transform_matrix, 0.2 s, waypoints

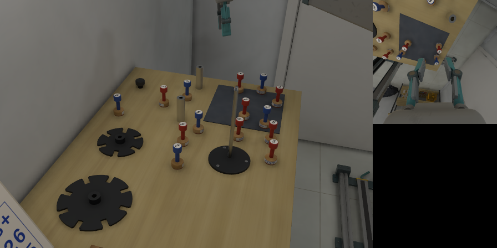R 704 -475 233, -12 -5 -99, 38 -92 0, 42. Base. Camera 526 607 664, 21 -79 -58, -96 -27 1
matrix: 0.916 0.384 -0.117 0.704 0.381 -0.923 -0.046 -0.475 -0.126 -0.003 -0.992 0.233; gripper: 0.042
base: 0.000 0.000 0.000

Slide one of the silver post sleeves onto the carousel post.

matrix: 0.878 0.440 0.189 0.738 0.431 -0.898 0.090 -0.492 0.209 0.002 -0.978 0.183
